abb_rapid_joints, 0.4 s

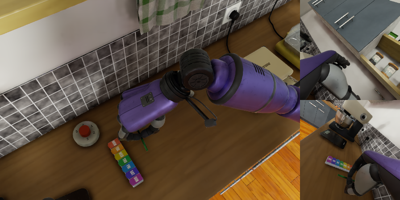R joints 43 36 -32 98 63 -75 -19, 804 -274 56, 6 3 -100, 61 79 6, 0, tips 29 70 196, 32 94 199, 11 79 109, -17 75 98, -39 73 89. L joints 22 -10 -12 130 0 -51 78, 795 95 485, 64 -77 6, -75 -64 -20, 168, tips 26 19 216, 37 -182 218, 7 -183 219, -22 -184 213, -49 -181 180. Torso joints 521. Camera 571 -28 857, 31 -41 -86, -80 -60 -1
T_ROB_R: MoveAbsJ [42.8,35.6,-31.5,97.8,63.3,-75.2,-19.0], vmax, fine, tool0;
T_ROB_R: g_MoveTo 0.0;
T_ROB_R: Set_thumb [28.5,69.6,195.6];
T_ROB_R: Set_index [32.2,94.3,198.6];
T_ROB_R: Set_middle [11.2,78.8,109.2];
T_ROB_R: Set_ring [-17.4,75.0,98.0];
T_ROB_R: Set_little [-38.9,73.4,88.8];
T_ROB_L: MoveAbsJ [21.5,-10.1,-12.0,130.1,-0.4,-51.3,77.9], vmax, fine, tool0;
T_ROB_L: g_MoveTo 168.0;
T_ROB_L: Set_thumb [26.4,18.5,216.2];
T_ROB_L: Set_index [36.9,-182.4,218.3];
T_ROB_L: Set_middle [7.0,-183.0,219.2];
T_ROB_L: Set_ring [-21.9,-184.0,212.8];
T_ROB_L: Set_little [-49.1,-180.8,180.0];
Set_torso [521.3];

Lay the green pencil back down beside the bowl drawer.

T_ROB_R: MoveAbsJ [43.0,35.4,-30.7,90.3,70.0,-79.3,-19.9], vmax, fine, tool0;
T_ROB_R: g_MoveTo 0.5;
T_ROB_R: Set_thumb [31.2,78.8,191.4];
T_ROB_R: Set_index [33.6,85.6,194.3];
T_ROB_R: Set_middle [11.2,78.8,109.1];
T_ROB_R: Set_ring [-18.0,74.9,98.1];
T_ROB_R: Set_little [-37.8,72.8,88.4];
T_ROB_L: Set_thumb [26.3,18.5,216.2];
T_ROB_L: Set_index [36.9,-182.3,218.3];
T_ROB_L: Set_middle [7.0,-182.9,219.3];
T_ROB_L: Set_ring [-21.9,-183.9,212.8];
